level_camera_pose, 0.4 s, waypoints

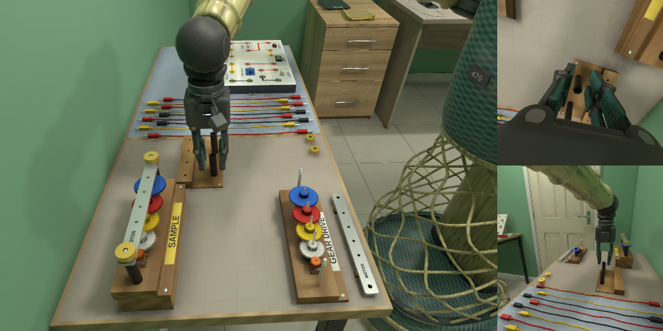R -72 431 533, 0 100 -1, -100 0 -5, 28. Camera 499, 0 65 76, 100 -1 0
R482608383500600499400500495028

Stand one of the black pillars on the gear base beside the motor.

R482616383500600499400500495028
